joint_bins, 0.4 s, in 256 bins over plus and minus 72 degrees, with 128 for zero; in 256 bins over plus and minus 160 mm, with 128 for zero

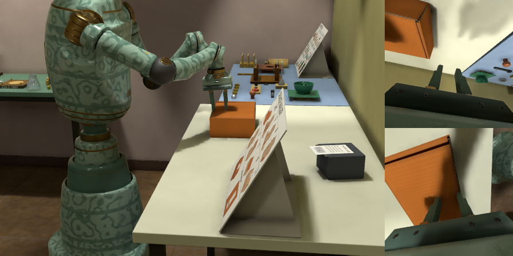R joints 69 9 -71 79 94 -116 11, 518 -19 90, 9 0 -100, -100 0 -9, 38. L joints 25 10 -15 122 43 -118 57, 530 201 159, 66 0 -75, 0 100 0, 30. Torso joints 318. Base. Camera 713 -1978 610, -15 94 -29, 99 15 -2

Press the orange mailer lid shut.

134 130 128 133 138 121 135 89 128 128 128 128 128 128 128 69 129 128 128 128
